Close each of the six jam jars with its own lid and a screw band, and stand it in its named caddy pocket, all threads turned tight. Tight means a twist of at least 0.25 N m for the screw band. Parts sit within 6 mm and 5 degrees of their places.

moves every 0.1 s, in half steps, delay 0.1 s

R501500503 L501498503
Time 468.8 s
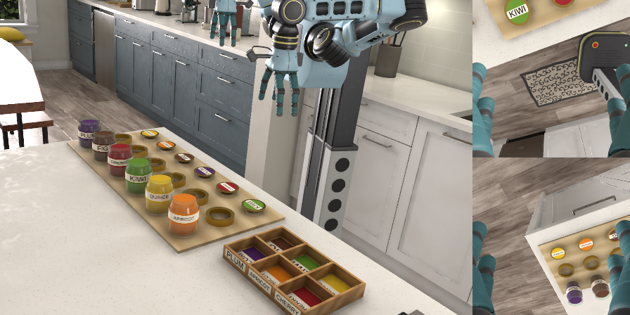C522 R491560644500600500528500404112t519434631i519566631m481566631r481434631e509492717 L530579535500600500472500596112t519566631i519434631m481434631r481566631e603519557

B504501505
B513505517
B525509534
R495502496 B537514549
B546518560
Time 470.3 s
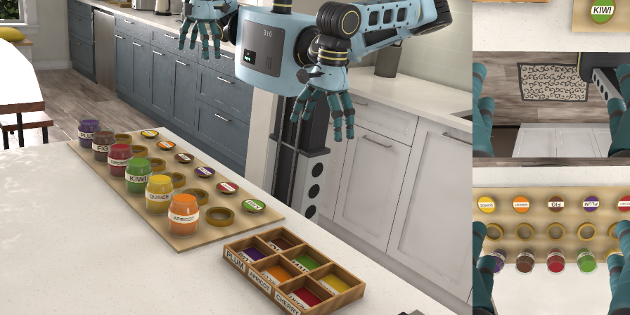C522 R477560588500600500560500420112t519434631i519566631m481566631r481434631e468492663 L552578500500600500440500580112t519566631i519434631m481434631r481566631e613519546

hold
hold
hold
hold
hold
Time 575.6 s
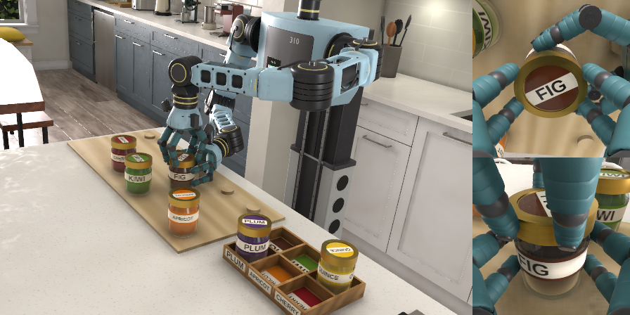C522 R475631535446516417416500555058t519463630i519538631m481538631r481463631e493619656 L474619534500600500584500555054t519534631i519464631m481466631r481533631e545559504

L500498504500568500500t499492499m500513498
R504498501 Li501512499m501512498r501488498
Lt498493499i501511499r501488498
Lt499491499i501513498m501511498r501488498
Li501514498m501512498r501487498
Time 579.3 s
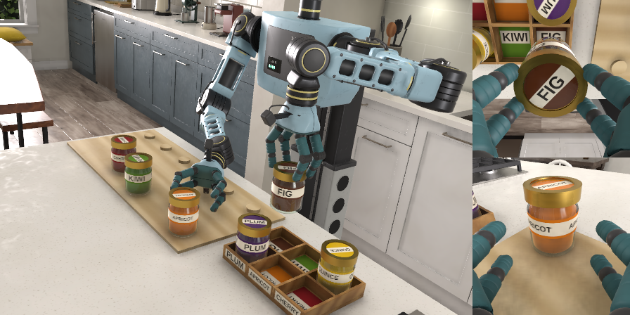C522 R485629499478516404403500522080t519452631i519548631m481548631r481452631e489612628 L535593471500600500439500580054t519535631i519464631m481466631r481532631e607551495

Li502514498m502514497r502487498
Li502514498m502514498r502487498
Li502514498m502514498r502487498
Re490494494 Li502515498m502514498r502487498
R501498503e474484490 Li502515497m502515497r502487497
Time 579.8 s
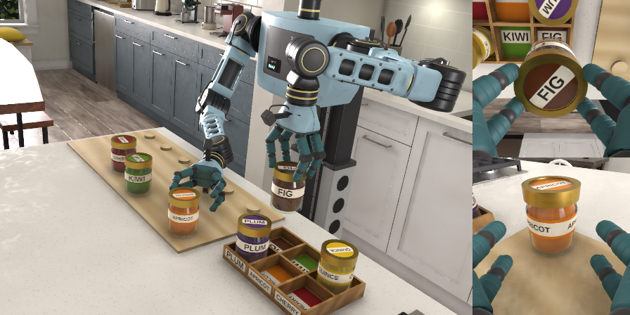C522 R485629499478516404403500522080t519452631i519548631m481548631r481452631e488612628 L535593471500600500439500579055t519535631i519464631m481466631r481533631e607551495

Re458474486 Li502514497m502515497r502487497
R499500502e453468482 L499498504i502514498m502514498r502487498
R496500488e470470471 L500516504i502514498m502514497r502487497
R493502469e495474459 L500538504i502514498m502514497r502487497
R489500451499500502500e517476446 L500564504i502514498m502514497r502487497
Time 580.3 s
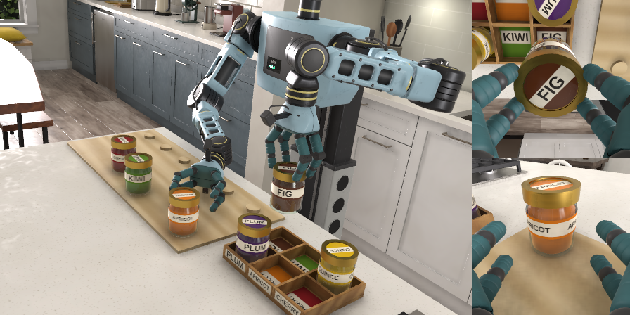C522 R485629499478516404403500523080t519452631i519548631m481548631r481452631e482608626 L534594471500600500439500579055t519535631i519464631m481466631r481532631e606551495

R488502442 L502578505t499490498i502515498m502514497r502487498
R487502445 L500582504i502515498m502515497r502487498
R490504453 L502578505i502515498m502515498r502487498
R492504467e522474455 L500566504i502515498m502515498r502487498
R495504479 L502554505i502515498m502515498r502487498
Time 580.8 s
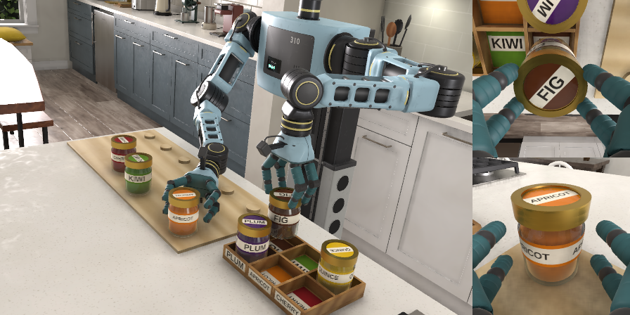C522 R482630487478515404403500523080t519452631i519548631m481548631r481452631e487603615 L534610471500600500439500579055t518535631i519464631m481466631r481532631e607554495

R497500490 L500538504i502515498m502515497r502487498
L500524504i502515498m502515497r502487498
L500512504i502515498m502515497r502487498
R501496503 Li502515498m502515497r502488498
Li502515498m502515497r502488498
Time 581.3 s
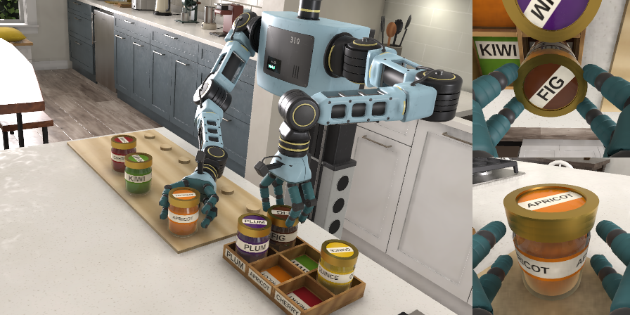C522 R482631484478515404403500523080t519452631i519548631m481548631r481452631e488600611 L534619472500600500439500579054t518535631i519464631m481466631r481532631e607556495

L501498503i502515498m502515498r502488498
Li502514498m502514497r502488498
Li502514498m502514497r502488498
Li502514498m502514497r502488498
Li502515498m502515498r502488498
R500496504 Li502515498m502515498r502488498
R500494506 Li502515498m502515498r502488498
Li502515498m502515497r502488498
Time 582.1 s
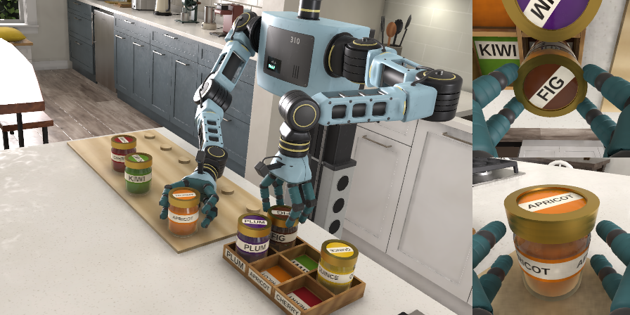C522 R482631484478515404403500523080t519452631i519548631m481548631r481452631e488600610 L534619472500600500439500579054t518535631i519464631m481466631r481532631e607556495

Li502514498m502515497r502488498
Li502514498m502515497r502488498
Li502514498m502514497r502488498
Li502514498m502514497r502488498
Rt499512501i500490500m500489500r500510500 L500500504t500495499i501508499m501508499r501493499
Rt499514501i500488500m500488500r500511500 L500502504t500499500i500501500m500501500r500499500
Rt500512500i500489500m500488500r500511500 Lt500502500i500498500m500498500r500502500
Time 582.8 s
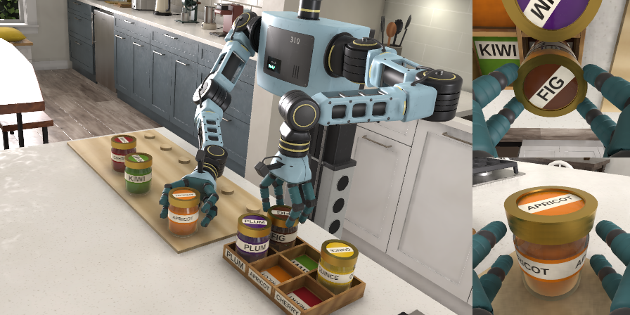C522 R481630484478515404403500523075t519455631i519546631m481546631r481454631e488600611 L534619472500600500439500579055t518535630i519464631m481466631r481532631e607556495

Rt500499500i500495500m500495500r500504500 L501500503t500504500i500496500m500496500r500504500
R499498502t500503500m500495500r500504500 L499488502t500508500i500493500m500492500r500510500
Rt500512499i500482498m500482498r500517498 L499466502500496500500i500493500m500492500r500510500e499490497
Rt500522495i500470493m500470493r500530493 L485444505500476500500i500497500m500495500r500506500e488484493
Rt500524494i500465491m500465491r500535490 L457434511500440500500t500501501e462484487
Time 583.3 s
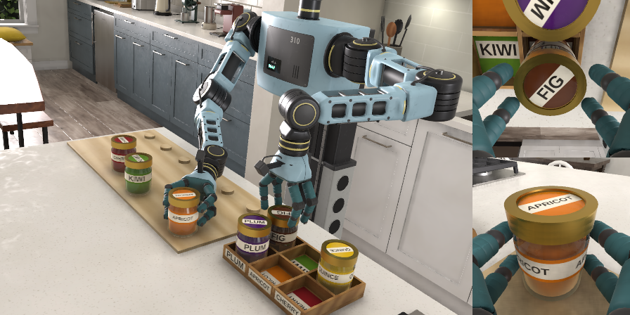C522 R481630484478515404403500523061t519462632i519539631m481538631r481462632e488600611 L534617472500600500439500579069t519542631i519457631m481459631r481541631e607555495

L422442517500408500500i500501500e431488479
Rm500465490r500533491 L392462524500386500500e402494477
L373482528500378500500e383496482
L365492531500374500500e373496489
L361496531500374500500
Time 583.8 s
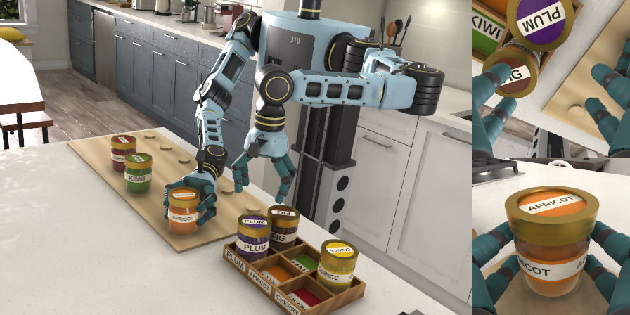C522 R481630484478516404403500523059t519463631i519538631m481538631r481463631e488600610 L516607475500600500402500520071t519543631i519457631m481457631r481543631e588553491

L361498531497374501500
L364506530497374501500
L370518531497376501500
L393532527499396502500
L433542517499436502500
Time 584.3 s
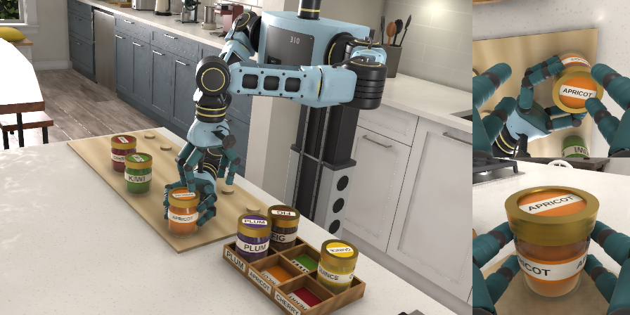C522 R481630484478516404403499523059t519463631i519538631m481538631r481463631e488600610 L490608480501600501419501441071t519543631i519457631m481457631r481543631e565553494

L471546508
L495542502497492501500
L501532503
L501518503
L500508504499500502500
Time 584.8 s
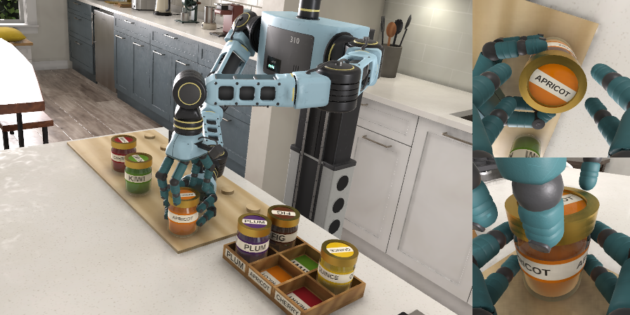C522 R481630484477516404403499523059t519463631i519538631m481538631r481463631e488600610 L481617482501600500439501421071t519543631i519457631m481457631r481543631e556557497

hold
hold
hold
L497500501t500490500i500510500m500510500r500495500
L496502500
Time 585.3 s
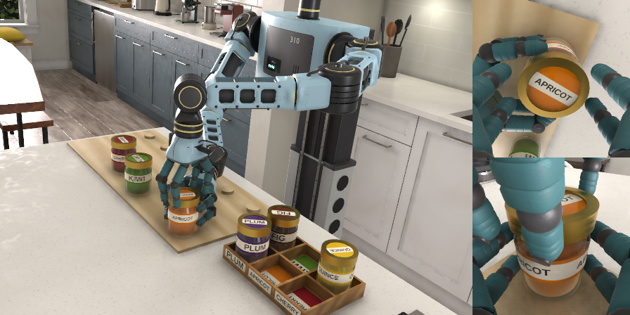C522 R481630484478516404403499523059t519463631i519538631m481538631r481463631e488600610 L481618482500600500439500421071t519543631i519457631m481457631r481543631e557557497

Lt500496500i500505500m500505500
L499500502498502499500i500504500m500504500r500495500
L501500503498516499500i500501500m500500499r500495500
L501500503500536500500t500499500m500501500r500499500
L499500502500570500500t500494499i500509499m500509499r500492499
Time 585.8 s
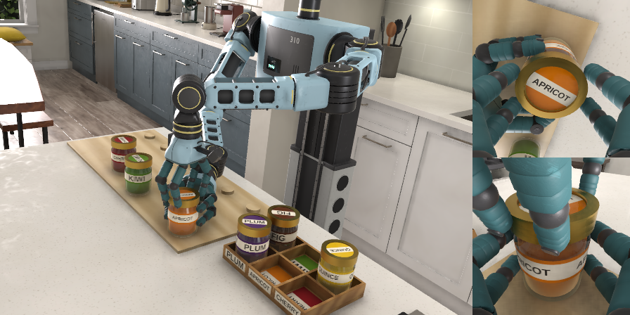C522 R481630484478516404403499523059t519463631i519538631m481538631r481463631e488600610 L481618482500600500437500422057t519537632i519464631m481464631r481536631e556557497

L501500503500602500500t500489498i500517497m500517497r500484497
L501498503500624500500t500486497i500522495m500521496r500479496
L501498503500632500500
L501498503500636500500t500489498i500519496m500518496r500482496
L501498503500636500500t500490498i500517497m500517497r500484497
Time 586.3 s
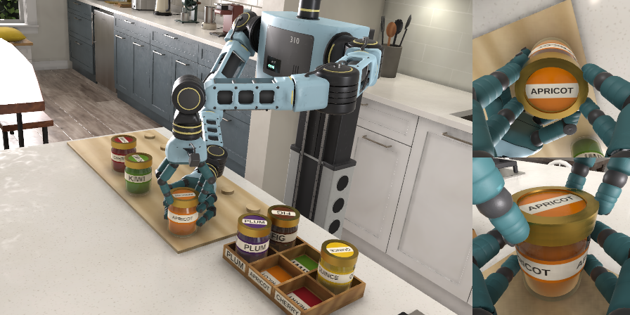C522 R481630484478516404403499523059t519463631i519538631m481538631r481463631e488600610 L481619482500600500402500481052t519534631i519466631m481466631r481535631e556557497

L501498503500636500500t500491499i500516498m500515498r500485498
L501498503500636500500t500492499i500515498m500514498r500486498
L501498503500636500500
L501498503500636500500
L501498503500636500500
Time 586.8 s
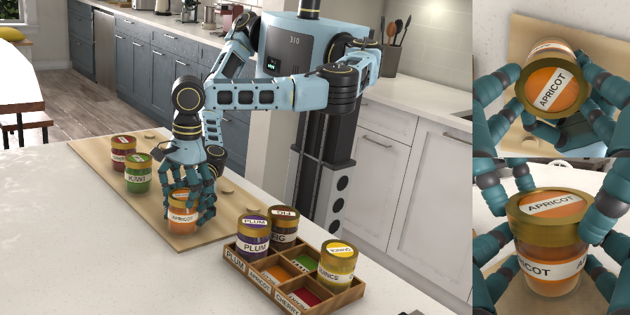C522 R481630484478516404403499523059t519463631i519538631m481538631r481463631e488600610 L481619482501600500431501572052t519534631i519466631m481466631r481535631e556558497

L501498503502636501500
L501498503502636501500
L501498503500632500500
L501498503500620500500
L501498503500602500500e493496502
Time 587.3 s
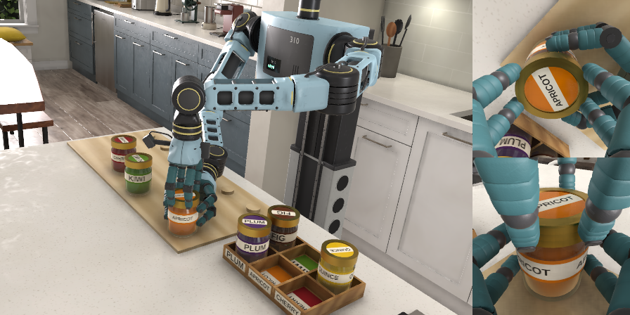C522 R481630484478516404403499523059t519463631i519538631m481538631r481463631e488600610 L481619482500600500531500595052t519534631i519466631m481466631r481535631e556558497

L501498503500566500500
L500498504500536500500
Lt498492499m500512498
Li501514497m501511498r501488498
Lt498493499i501513498m501510498r501489498
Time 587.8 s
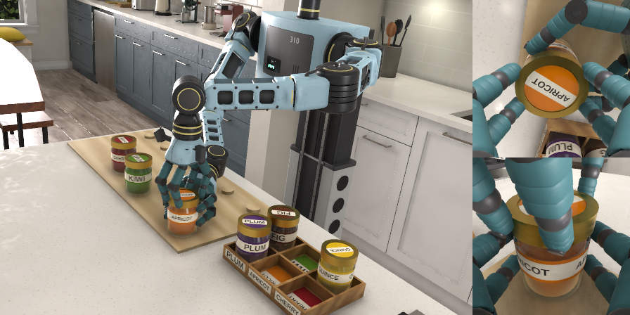C522 R481630484476516404403499524059t519463631i519538631m481538631r481463631e489600610 L481619482500600500563500578052t520534631i519466631m481467631r481535631e556557497

Li501513498m501510498r501489498
Li501513498m501510498r501489498
Li501513498m501510499r501489499
Li501513498m501510499r501489499
L502496505
Li501513498m501511498r501489498
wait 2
R502498505t500511498i500482497m500482497r500517497 Li501513497m501511498r501489498
R502498507t500499500i500499500m500501500r500501500 Li501513497m501511498r501489498
R503498510t500498500i500502500m500502500r500498500 Li501513497m501511498r501489498
R504496512t500496500i500504500m500504500r500496500 L501490503i501514498m501511498r501489498
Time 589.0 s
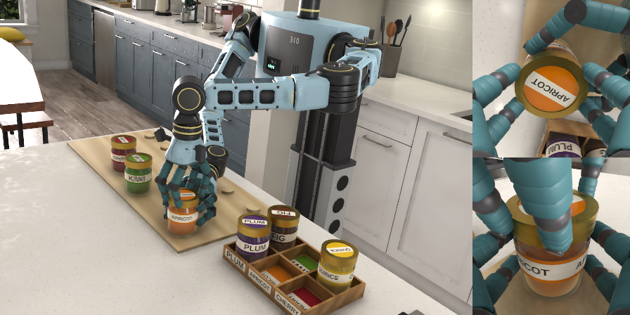C522 R481630484476515404403499524061t519462631i519539631m481539631r481462631e489600610 L481619482500600500563500578053t520534631i519466631m481467631r481534631e556557497

R509494521t500491500i500509500m500509500r500490500 L501470503500502500500i501513498m501512498r501489498
R515492534t500491500i500509500 L501444503500500500500t499492499i502514498m502512498r502488498
R524492553500498500500t500495500i500504500m500505500r500494500 L502412505500492500500i502515498m502513498r502487498
R532492571501500498500 L505386504500482500500i502515498m502513498r502487498
R539490586500506500500 L518378492500462500500i502515498m502513498r502487498
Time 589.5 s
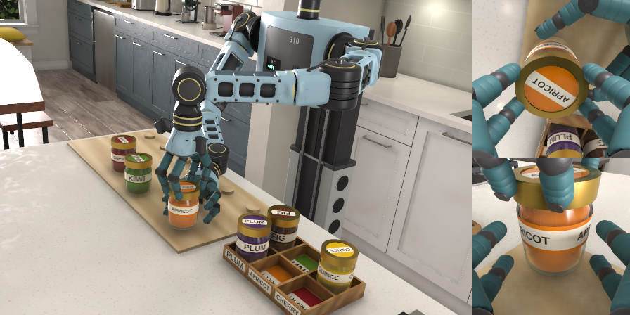C522 R484630490478516404403500523079t519452631i519548631m481548631r481453631e484604618 L481610482500600500562500578053t519535631i519466631m481467631r481534631e557552497

R537492598500514500500 L537386478500446500500i502514497m502513497r502488498
R517492604498522499500 L565420455500432500500i502514497m502513497r502488498
R490496603498528499500e492530574 L589456436500428500500i502514497m502513497r502488498
R459498598498532499500e487520570 L605482425500428500500i502514498m502512498r502488498
R438500592499534502500 L608494422501428498500i502515497m502513498r502487498
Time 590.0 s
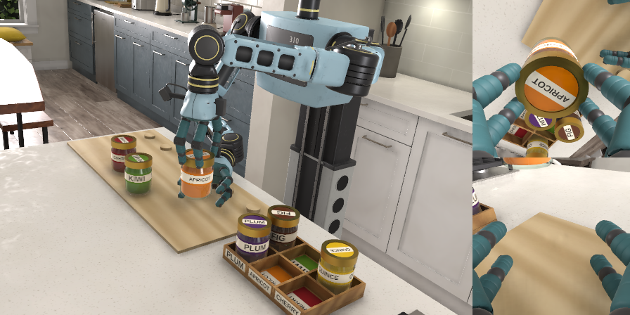C522 R488629508468516407405500532079t519452631i519548631m481548631r481452631e482610631 L490592476499600500530500595053t519535631i519466631m481467631r481534631e564547494

R424500589499534502500 L608498422499428497500i502515497m502513498r502487498
R419500586499534502500 L608498422499428497500i502515497m502513498r502487498
R417500586497534501500 L610498423498428499500i502515497m502513498r502487498
R418498584497534501500e489502549 L610498423500428500500i502515497m502513498r502487498
R420500578497532501500e490498543 L610498423500430500500i502515497m502513498r502487498e556498500
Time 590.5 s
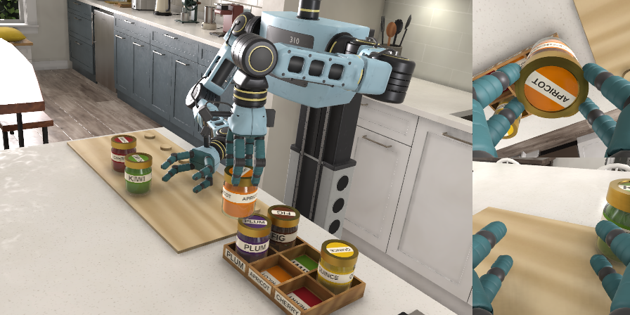C522 R473629526447516416415500553079t519452631i519548631m481548631r481452631e479612645 L512592458500600500477500597053t519535631i519466631m481467631r481534631e581548491

R426498568499530502500e489496534 L601498428500434500500i502515497m502513498r502487498
R448500546500522500500 L571496450498454499500i502515497m502513498r502487498
R470500527 Li502515497m502513498r502487498
L512496496499492497500i502515497m502513498r502487498
R496498505 Li502515497m502513498r502487498
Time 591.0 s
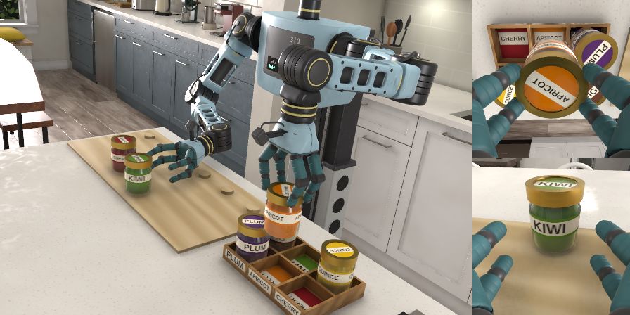C522 R460629538434516427426500567079t519452631i519548631m481548631r481452631e477612653 L530593444499600500440499580053t519535631i519466631m481467631r481534631e590548491

Li502515497m502513498r502487498
L500494504i502515497m502513498r502487498
Li502515497m502513498r502487498
Li502515497m502513498r502487498
Li502515497m502513498r502487498
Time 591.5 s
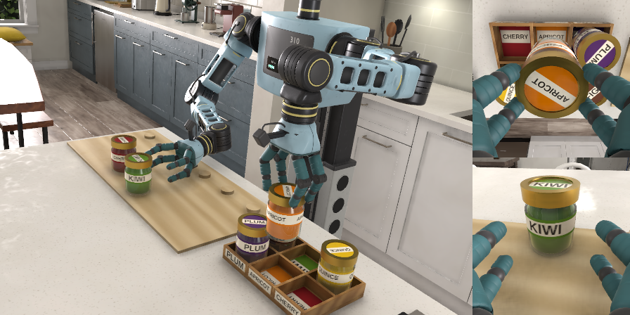C522 R459629539433516428427500568079t519452631i519548631m481548631r481452631e477612653 L531593444500600500440500580053t519535631i519466631m481467631r481534631e590548491

R501500503 L498494506i502515497m502513498r502487498
Li502515497m502513498r502487498
L500494504i502515497m502513498r502487498
Li502515497m502513498r502487498
Li502515497m502513498r503487498
Li503515497m503513498r503487498
R494498498 L500506504i503515497m503513498r503487498
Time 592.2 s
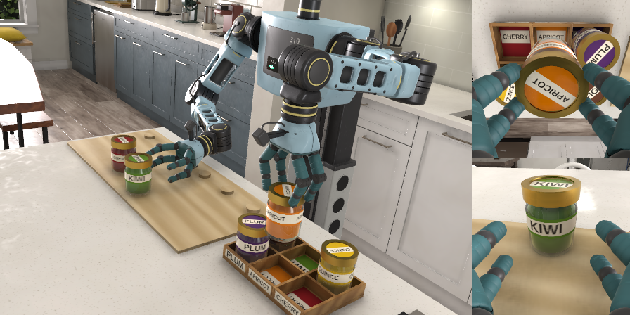C522 R460629538433516428427500568079t519452631i519548631m481548631r481452631e478612652 L530593444500600500440500580053t519535631i519466631m481467631r481534631e590548491

R482500485 L500528504499500502500i503515497m503513498r503487498
R469500470 L501554503i503515497m503513498r503487498
R460502461 L501576503i503515497m503513498r503487498
R460502459 L502584501i503515497m503513498r503487498
R463502462 L501582503i503515497m503513498r503487498
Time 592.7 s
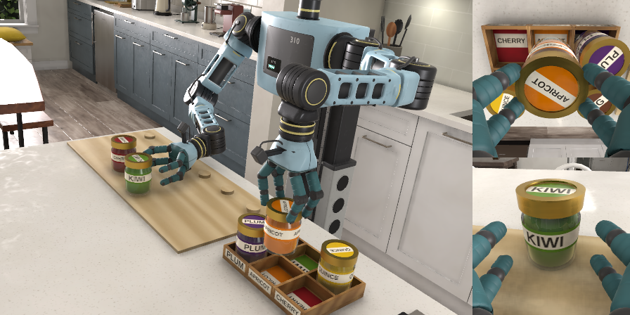C522 R454630533433516428427500568079t519452631i519548631m481548631r481452631e477611649 L530603444500600500440500580053t519535631i519466631m481467631r481534631e591550491

R470502471 L502570505i503515497m503513498r503487498
R479502481 L502558505i503515497m503513498r503487498
R488502491 L502544505i503515497m503513498r503487498
R494500498 L500530504i503515497m503513498r503487498
L500516504i503515497m503513498r503487498
